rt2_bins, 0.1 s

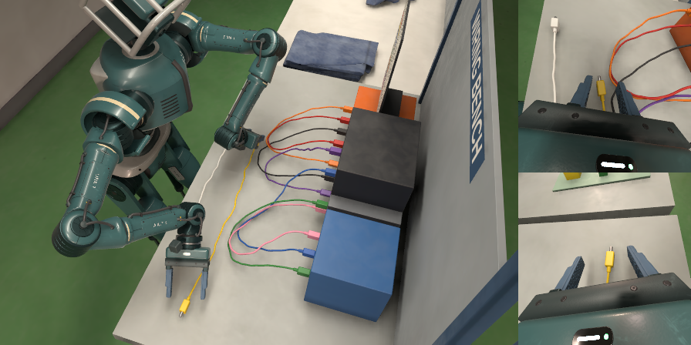R 332 -477 56, 20 -76 -62, -97 -25 -1, 78. L 326 137 60, 20 77 -60, 97 -25 0, 44. Base. Camera 643 -926 1166, -17 62 -76, 95 30 3

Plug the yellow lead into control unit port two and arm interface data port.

0 128 126 123 128 128 127 167 129 130 124 128 128 138 198 128 128 128
